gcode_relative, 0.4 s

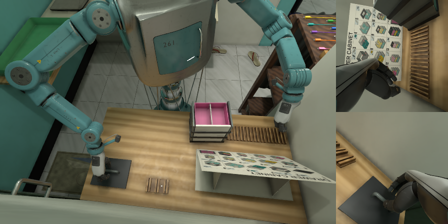R 367 -476 73, 0 1 -100, 87 -50 0, 26, tips 15 27 124, 21 67 125, 4 68 125. L 525 316 152, 30 41 -86, -48 84 24, 17, tips 15 -31 125, 21 -62 126, 4 -62 125. Base. Camera 631 -242 878, -46 15 -88, 40 91 -6

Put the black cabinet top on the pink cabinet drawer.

T1 G91 G1 X-5.3 Y-5.3 Z-12.3 A0.0 B0.0 C-0.5 S25.7
T2 G91 G1 X0.0 Y0.0 Z0.0 A0.0 B0.0 C0.0 S17.1
